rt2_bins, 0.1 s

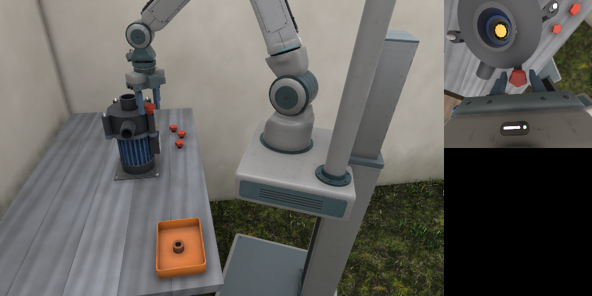R 498 58 1021, 0 0 -100, -45 -89 0, 47. Base. Camera 33 814 1401, 24 -82 -52, -96 -29 2

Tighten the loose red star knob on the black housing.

0 128 128 129 128 128 174 145 128 128 128
